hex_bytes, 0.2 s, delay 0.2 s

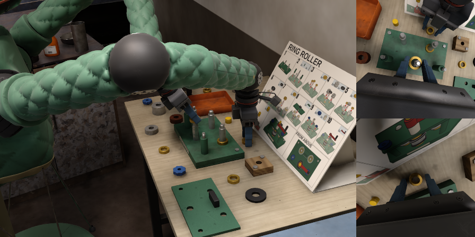R 163 684 1148, 0 100 0, 1 0 -100, 48. L 4 596 1151, 51 85 15, 27 1 -96, 33. Camera 700, -4 46 89, 100 8 0

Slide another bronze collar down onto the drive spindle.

7FC7FE7FC8008008008F575F7F88FA8117E180AFFF
